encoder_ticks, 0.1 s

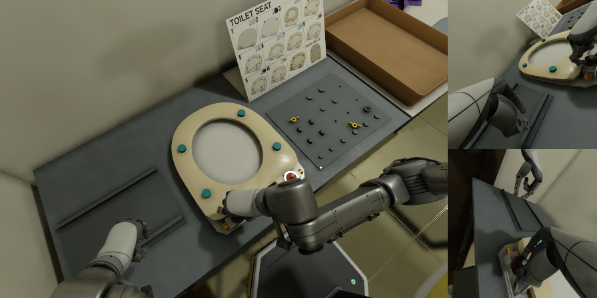R joints 17 6 -70 108 -4 -74 35, 394 148 47, 3 2 -100, 71 70 3, 12, tips 16 31 122, 18 70 123, 7 48 68, -11 46 60. L joints -8 63 -17 126 48 -50 9, 463 384 105, 0 0 -100, -87 50 0, 5, tips 16 -35 135, 17 -65 135, 7 -47 81, -11 -43 71. Torso joints 844. Base. Camera 295 226 711, 40 -22 -89, -56 -83 -4
2240,2121,1250,3278,2001,1205,2448,12,16,31,122,18,70,123,7,48,68,-11,46,60,1956,2761,1852,3480,2597,1474,2147,5,16,-35,135,17,-65,135,7,-47,81,-11,-43,71,844,0,0,2048

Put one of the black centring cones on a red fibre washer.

2240,2121,1250,3277,2001,1207,2449,14,16,29,122,18,71,124,7,48,68,-11,46,60,1957,2761,1852,3480,2597,1474,2146,5,16,-35,135,17,-66,135,7,-47,81,-11,-43,72,844,0,0,2048
